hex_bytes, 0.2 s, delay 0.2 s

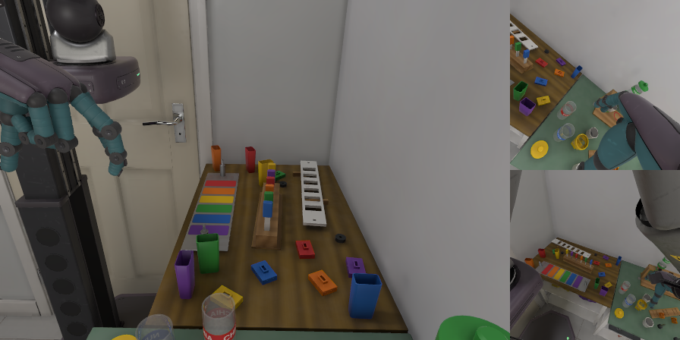R -212 144 330, 0 100 0, 100 0 4, 96, tips 15 -12 123, 24 105 124, 6 106 125, -10 40 67, -22 38 62. Camera 493, 0 42 91, 100 -1 0

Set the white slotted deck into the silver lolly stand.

99690E7F985F80889B47D80185D8077FF7C08028007B1801800800800800800800
